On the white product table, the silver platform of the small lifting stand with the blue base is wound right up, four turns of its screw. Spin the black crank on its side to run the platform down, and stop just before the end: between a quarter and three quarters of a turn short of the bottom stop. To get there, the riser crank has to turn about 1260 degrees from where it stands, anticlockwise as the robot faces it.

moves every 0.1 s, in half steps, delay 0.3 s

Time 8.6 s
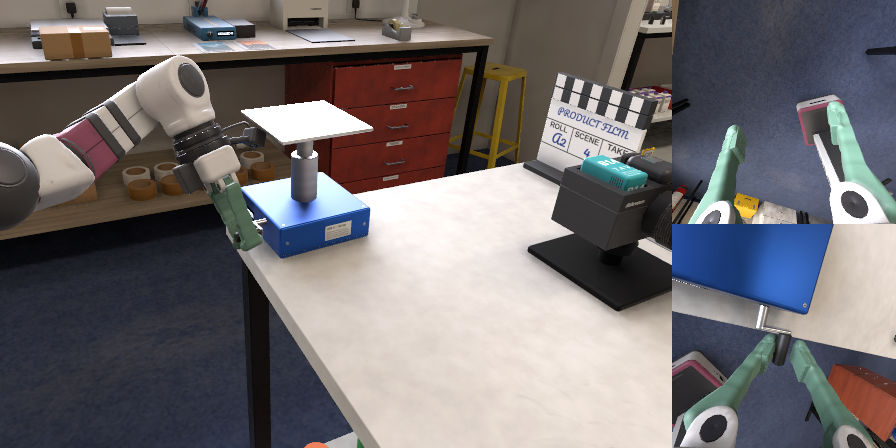C529 R472592404543588478547458422017e417554365 L302576510500600500595500470100e287539454

R497510502535500519500
R495514504534500522500
R495512506535500523500
R493512510535500523500
R491510512537500522500
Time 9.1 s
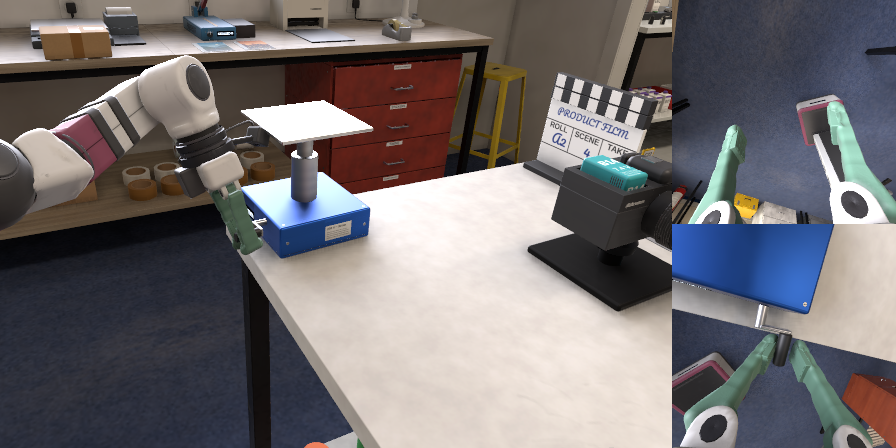C529 R471593404537592490549471418016e421549355 L302576510500600500595500470100e287539454

R493504510533500520500
R491480512523500513500
R491458515
R489450516495500496500
R486450521483498491500
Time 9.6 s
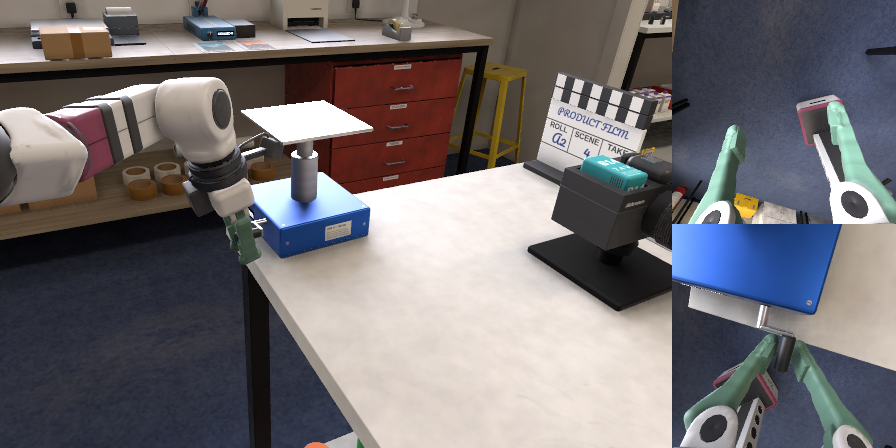C529 R470596406517596522550511414016e427537342 L302576510500600500595500470100e287539454

R482454532477498487500
R476464541479500486500
R473486546492500493500
R473510546508500504500
R477524535519500511500
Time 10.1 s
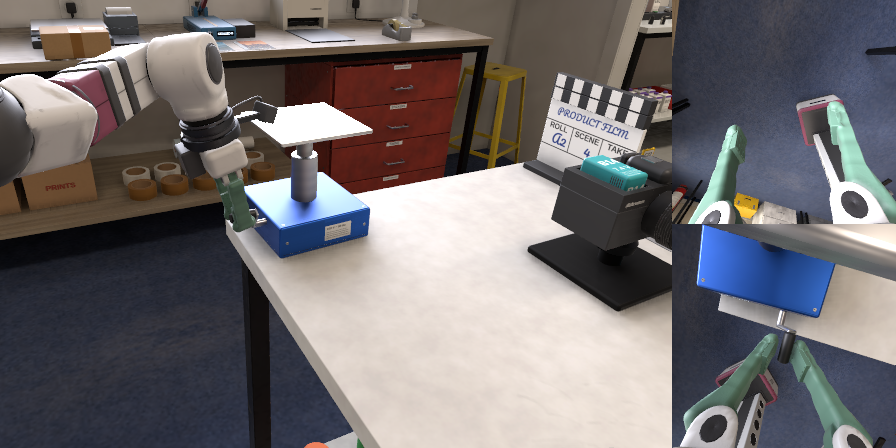C529 R467585411520597516551503414017e430534346 L302576510500600500595500470100e287539454

R486528521523500513500
R498514501519500511500
R507496487512500509500
R511492481
R511500481500500500500
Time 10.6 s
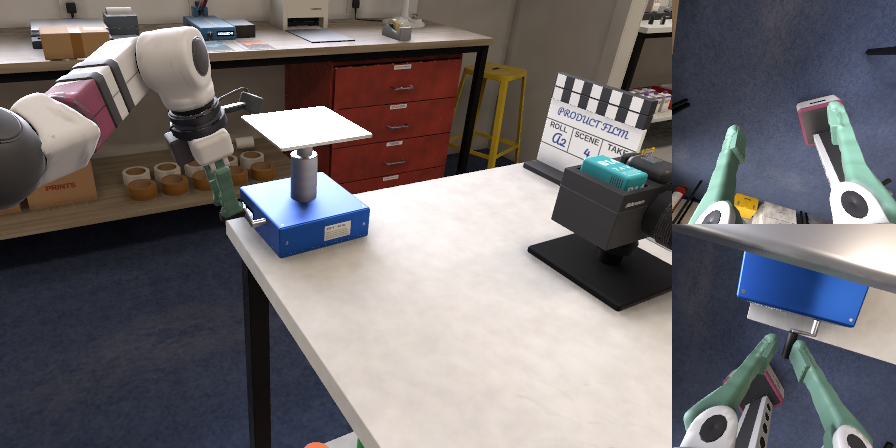C529 R462586420519596520551508414017e427541352 L302576510500600500595500470100e287539454

R507522490494500495500
R504542495487500493500
R507550490485500491500 L498500501
R514550479481500489500
R520534467479500489500 L503500500
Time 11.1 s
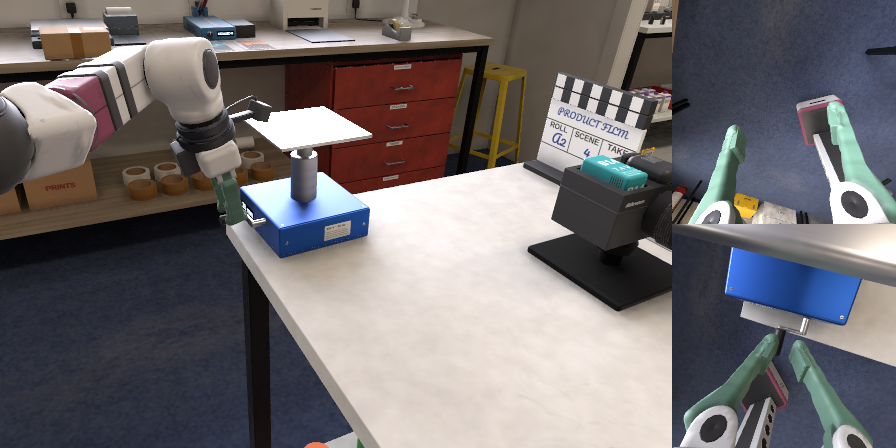C529 R464588416516596525551514415016e428537347 L302576510500600500595500470100e287539454

R522520460476500486500
R522508463471500482500
R517498469468502482500 L502498499
R516488472467502480500
R514480476467500480500
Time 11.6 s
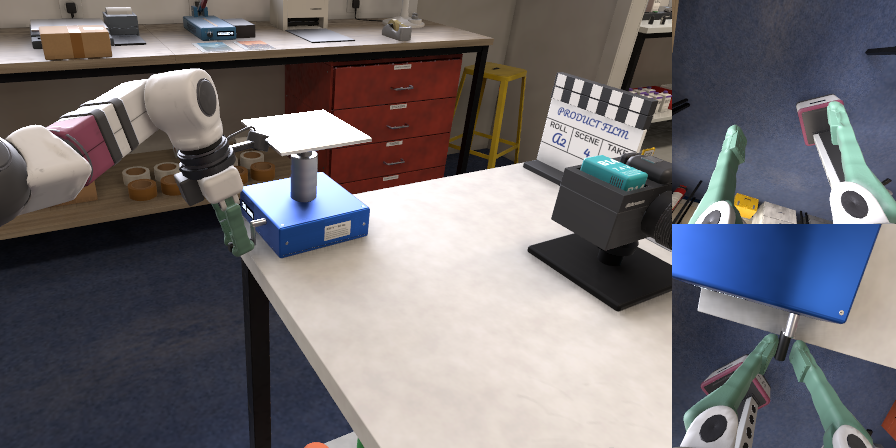C529 R468597410526596508551493414017e422548353 L302576510500600500595500470100e287539454

R511474484475500484500
R505472491485500491500
R503484498507500502500
R500498503525500513500 L498498497
R498506504533500517500
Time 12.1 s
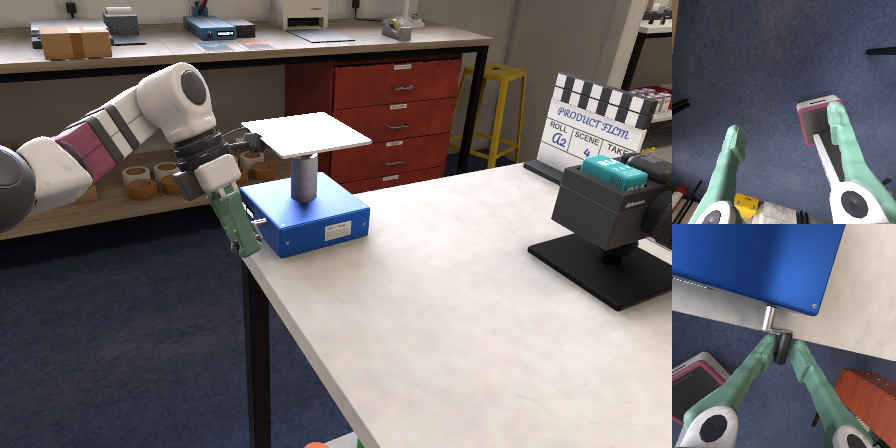C529 R471594405541589481548462421017e417554363 L302576510500600500595500470100e287539454

R496510505533500520500
R495514506534502522500
R495512509535502523500
R493508510537500522500
R491502512535498519500
